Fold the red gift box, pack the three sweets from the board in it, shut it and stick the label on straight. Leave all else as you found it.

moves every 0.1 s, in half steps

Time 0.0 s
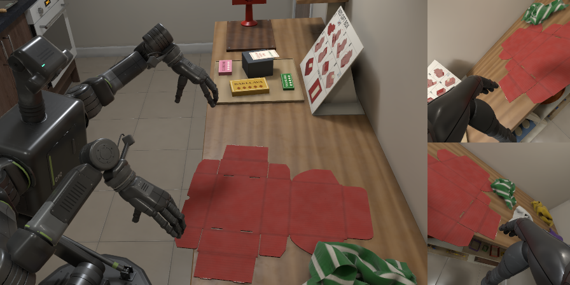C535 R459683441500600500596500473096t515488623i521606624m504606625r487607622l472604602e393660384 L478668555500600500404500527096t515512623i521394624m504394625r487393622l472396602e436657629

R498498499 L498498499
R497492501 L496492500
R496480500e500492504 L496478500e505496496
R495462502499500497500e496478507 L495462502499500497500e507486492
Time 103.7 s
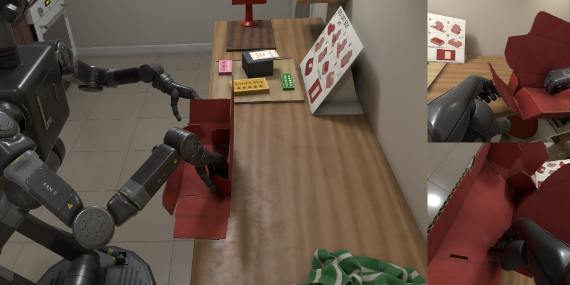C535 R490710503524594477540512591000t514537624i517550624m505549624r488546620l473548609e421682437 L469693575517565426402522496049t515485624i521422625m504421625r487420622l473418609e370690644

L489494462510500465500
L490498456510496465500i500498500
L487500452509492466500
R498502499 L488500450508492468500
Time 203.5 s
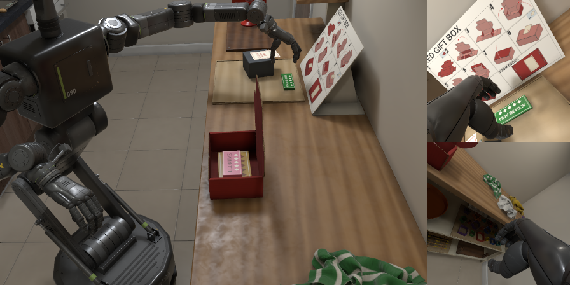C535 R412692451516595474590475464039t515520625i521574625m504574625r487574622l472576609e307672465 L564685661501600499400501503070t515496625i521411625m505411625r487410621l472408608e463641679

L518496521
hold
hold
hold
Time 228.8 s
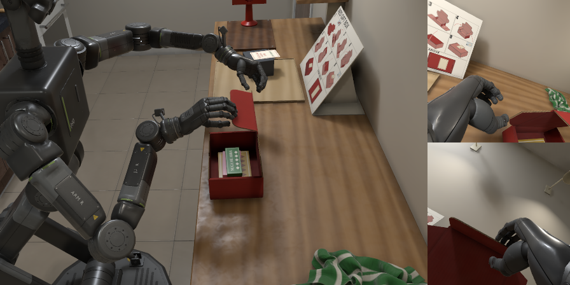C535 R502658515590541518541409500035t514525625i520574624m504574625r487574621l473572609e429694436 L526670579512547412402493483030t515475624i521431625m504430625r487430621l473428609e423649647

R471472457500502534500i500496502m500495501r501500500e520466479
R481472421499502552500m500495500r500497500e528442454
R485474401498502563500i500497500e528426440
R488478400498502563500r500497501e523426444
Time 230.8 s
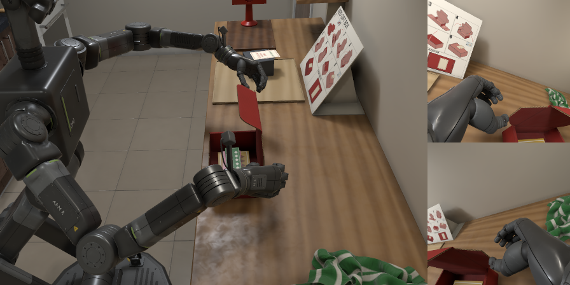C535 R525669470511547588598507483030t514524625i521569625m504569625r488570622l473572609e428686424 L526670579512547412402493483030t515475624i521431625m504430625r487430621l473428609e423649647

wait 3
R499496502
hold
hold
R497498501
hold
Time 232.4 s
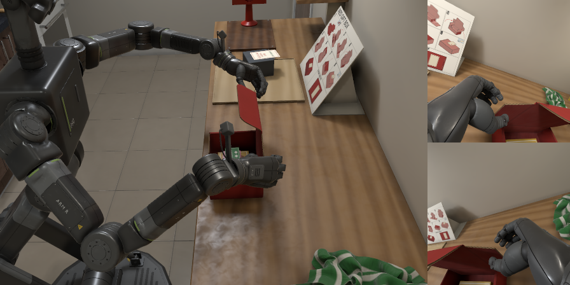C535 R525669480512547587598507483030t514524625i521569625m504569625r488570622l473572609e429687427 L525669567513547413402493482030t515475624i521431625m504430625r487430621l473428609e426647645

R496498528 L495496463
R497496519 L497496476
hold
hold
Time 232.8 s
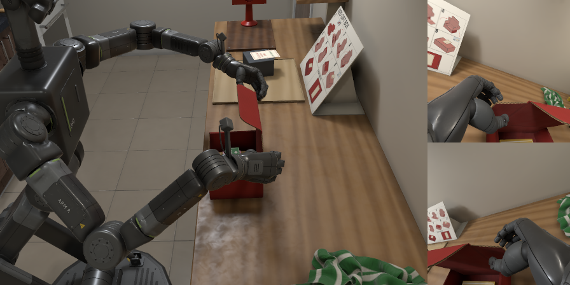C535 R525669483512547587598507483030t514524625i521569625m504569625r488570622l473572609e430688429 L525669563513547413402493481030t515475624i521431625m504430625r487430621l473428609e428646644

hold
hold
L497498501
L496498503
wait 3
Rt501505500i500496500m500495500r500494500l500495500 Lt500495500i500505500m500505500r500504500l500505500
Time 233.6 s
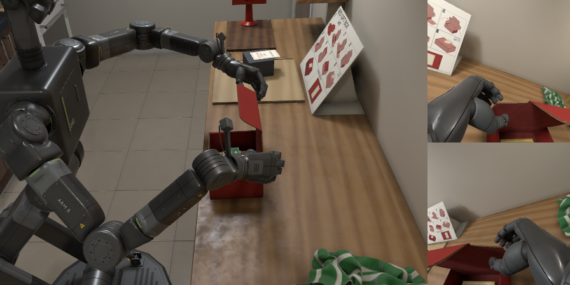C535 R525669483512547587598507483030t514524625i521569625m504569625r488570622l473572609e430688429 L524669564513547413402493481030t515475624i521431625m504430625r487430621l473428609e428646644

hold
Rt500506500i500495500m500495500r500494500l500495500 Lt500495500m500505500r500504500l500505500
Rt500505500i500495500m500495500r500494499l500495500 Lt500496500i500505500m500505500r500504500l500505500
Rt500505500i500495500m500495500r500494500l500495500 Lt500496500i500505500m500505500r500504500l500505500
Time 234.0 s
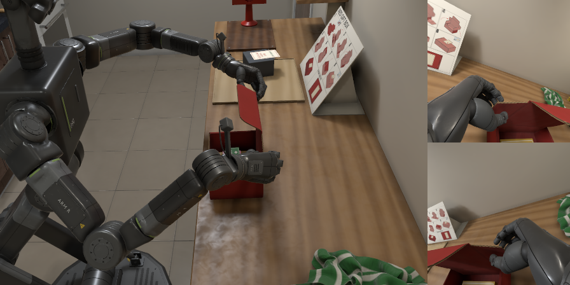C535 R525669483512547587598507483018t515530625i521564625m504563625r488563622l473566609e430688429 L525669564513547413402493481019t515470624i521437625m504436625r487434621l473434609e428646644

Rt500505500i500495500m500495500r500494500l500495500 Lt500496500i500505500m500505500r500504500l500505500
Rt500505500i500495500m500494500r500495500l500494500 Lt500496500i500505500m500505500r500504500l500505500
Rt500505500i500495500m500495500r500494500l500494500 Lt500496500i500505500m500505500r500504500l500505500
Rt500505500i500495500m500494500r500499500l500494500 Lt499496500i500505500m500505500r500504500l500505500
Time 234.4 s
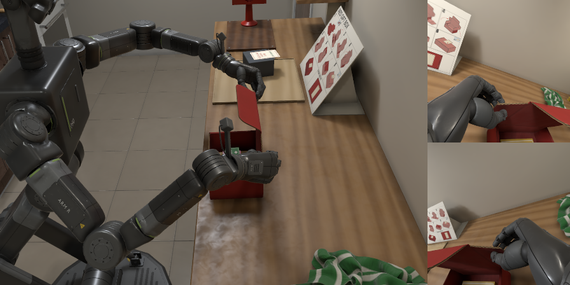C535 R525669483512547587598507482006t515536625i521558625m504556626r488557622l473559610e430688429 L525669564513547413402493481008t516465624i521443626m504442625r487439621l473440609e428646644

Rt500501500i500495500m500494500l500494500 Lt499495500i500505500m500505500r500505500l500506500
Ri500495500 Lt500495500i500505500m500506500r500505500l500505500
Rt500505498i500499499m500498499r500498499l500495500 Lt500499500i500502500m500501500r500506500l500505500
Rt501513496i500497498m500498498 Lt501493497i500503498m500502498r500501500l500504500
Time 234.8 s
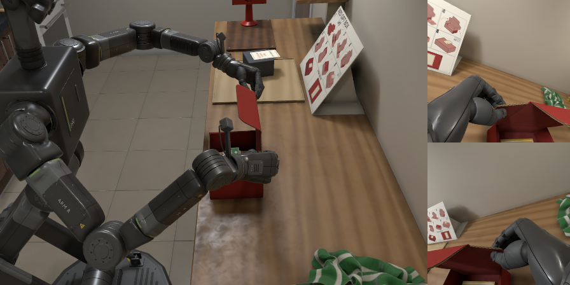C535 R525669483512547587598507483002t515536625i521553626m504553626r488557622l473553610e430688429 L525669564513547413402493481001t515463625i521448626m504446626r487443622l473446610e428646644

Rt502519493i500495497m501496497r500497499 L496498498t502485494i500505497m501503497r501502499
Rt502519493i500494497 Lt502481492i499507496m501504497r501503499
Rt502517494m501493497 Lt502484494r501503499
R491498500500508500500r500497499 L491498500502492501500i499508497m500505498
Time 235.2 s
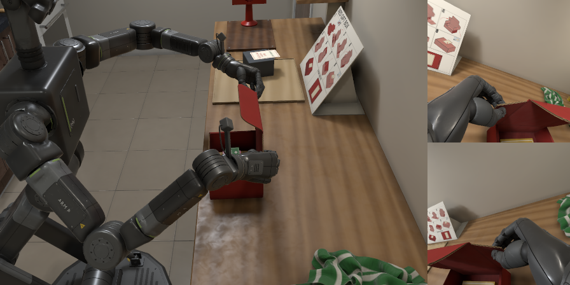C535 R525669483512547587598507483000t515539624i521552624m504554626r488556622l473550610e430688429 L524669563513547413402493482000t515460624i520448625m504446625r488444622l473449610e428646644

R481498501500518500500 L480500498502482501500
R471500503498526499500i499494498 L471500495503476499500
R467500507498532499500 L466500491501470498500
R465500510498536499500 L464500487501464498500
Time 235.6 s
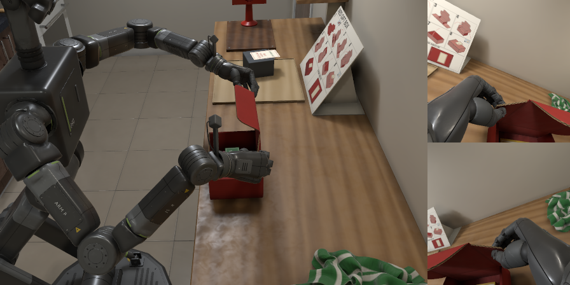C535 R521669483527548584594506467000t515539624i521552624m504554626r487557622l473550610e425692429 L520669563526548417406494467000t515461624i521448625m504446625r488443622l473449610e425646646

R466500516500538500500t502516494m500493496r501495498 L467500482500462500500
R468500521500538500500 L469498478500460500500
R471502525501538498500 L472500476499462497500
R475502525503538495500 L476500473497462494500
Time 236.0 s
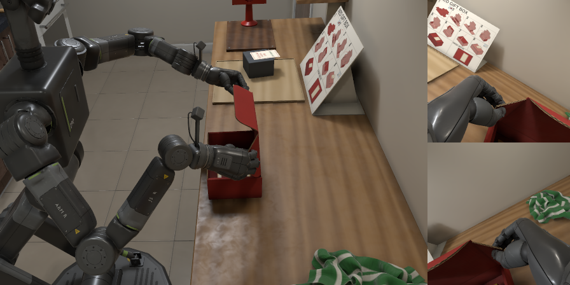C535 R516669486549548573582504442000t515540624i521552624m504554625r488555621l473550610e421699435 L515669561549548427419495442000t515460624i521448625m504446625r488444622l473449610e426654644

R478502524504536493500 L479500472497462494500
R478502527504536493500 L480502471497462494500
R482502529501538494500i499492497r500499500e495524568 L482502470498464492500
R485502528501538494500e502514558 L483502468499464493500
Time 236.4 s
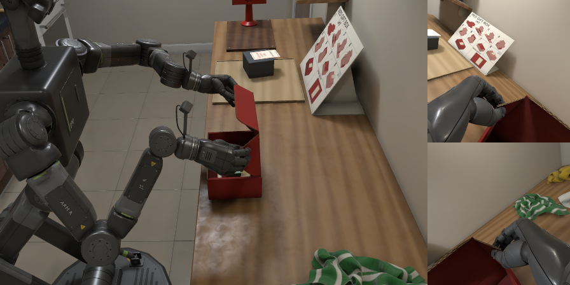C535 R513670489566544561566502425000t516540624i521553625m504553625r488553621l473550610e419705448 L513669558567544440434497425000t515460624i521447625m504446625r488446621l473449610e433662636

R486504529501538494500e510506544 L486502467499464493500
R488504530499538493500e518500537 L487502466499462493500e547550414
R492504532498536495500e527492538 L492500464501462494500e539558403
R493504535497536494500e525492550 L492502459503464495500e535558394
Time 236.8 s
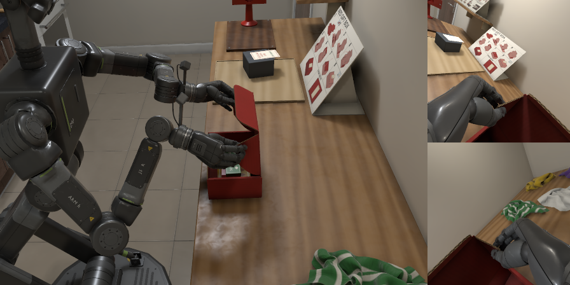C535 R510670494584539537541499409000t516540624i521554625m504553625r488553621l473550610e422705456 L510670553584539462459500409000t516460624i521446625m504447625r488446621l473449610e441671620

R486508529497526496500e512498541 L485506469504474497500e516548420
R476514519496512500500t499514495i500490496m500496499r500499500e493506521 L476514482504488500500e496546452
R471520507494502503500e482510499 L470518493505496503500t500486495i500511496m500502500r500501500e482544479
R471524507493498505500 L469522494507500504500e476542485
